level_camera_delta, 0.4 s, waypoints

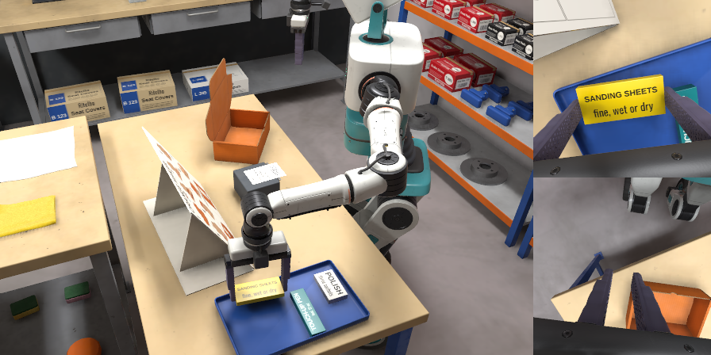R 107 719 1659, 0 100 0, -18 0 -98, 28. L -31 942 796, -1 100 0, 97 1 23, 118. Base. Camera 1790, -1 60 80, 100 1 0

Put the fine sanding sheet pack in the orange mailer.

R500500500500500500500 L524419567501527499494 B500500500
